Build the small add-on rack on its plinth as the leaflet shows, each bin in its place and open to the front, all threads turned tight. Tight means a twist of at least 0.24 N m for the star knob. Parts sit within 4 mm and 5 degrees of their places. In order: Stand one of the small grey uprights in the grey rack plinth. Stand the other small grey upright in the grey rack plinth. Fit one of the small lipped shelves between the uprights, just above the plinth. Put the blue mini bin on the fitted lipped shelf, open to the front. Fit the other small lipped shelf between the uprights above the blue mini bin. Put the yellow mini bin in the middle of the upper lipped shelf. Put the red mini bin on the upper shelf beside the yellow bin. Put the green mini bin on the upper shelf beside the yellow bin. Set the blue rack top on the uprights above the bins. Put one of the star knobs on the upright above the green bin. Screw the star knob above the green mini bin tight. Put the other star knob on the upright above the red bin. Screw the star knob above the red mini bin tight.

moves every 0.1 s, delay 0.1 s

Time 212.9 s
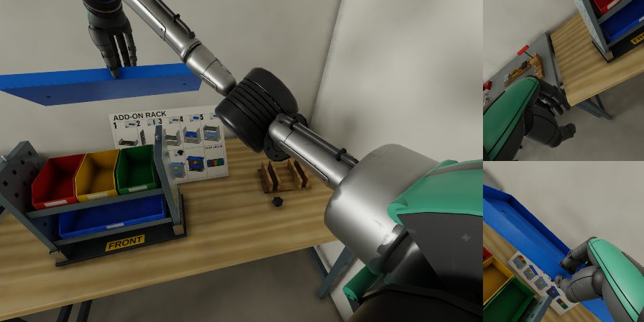C539 R434539376497600499451499587000t517544622i521557625m505555624r487554622l473557609e513537325 L361584251501600497536497407022t515472625i522435625m504435625r487435621l472433609e407574168 E466538

B492518500
B495512500
Rl500499500
hold
hold
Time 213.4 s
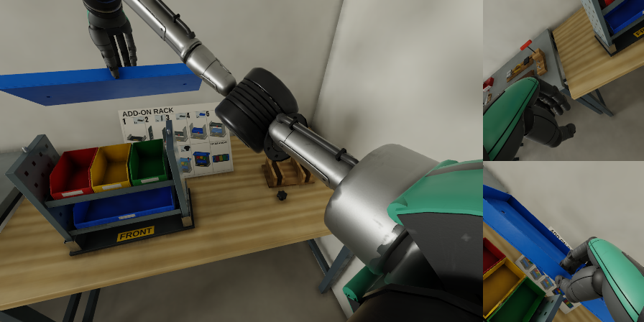C539 R434539376497600499451499587000t517543622i521556625m505555624r487554622l473557609e512537324 L361584251501600497536497407022t515472625i522435625m504435625r487435621l472433609e406574166 E466538

hold
hold
hold
R495496489
R490495481
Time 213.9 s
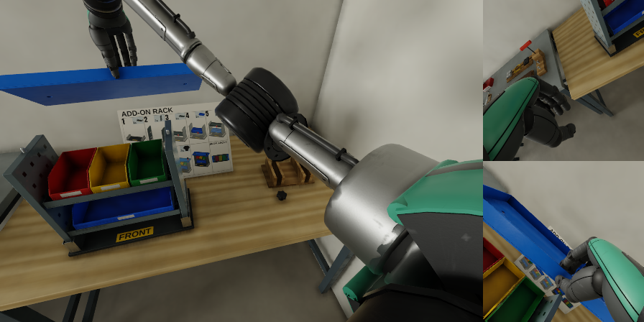C539 R434539376497600499451499587000t517544622i521556625m505555624r487554622l473557609e512537323 L361584251501600497536497407022t515472625i522435625m504435625r487435621l472433609e406574165 E466538

R484493472501499501500
R481492467e490496494
R479494463502498501500e494495496
R481499465e498495498 Le500498500
R486504473e497499499
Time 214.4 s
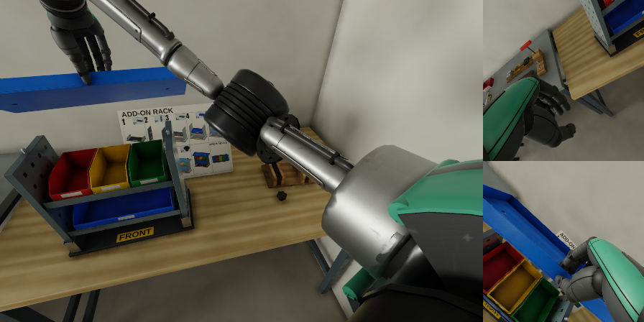C539 R425538361497600500449499586000t517543622i521556625m505555624r487554621l473557609e508537321 L361585251501600497536497407022t515472625i522435625m504435625r487435621l472433609e406575165 E466538

R491506483e497503499
R496503492
hold
hold
hold
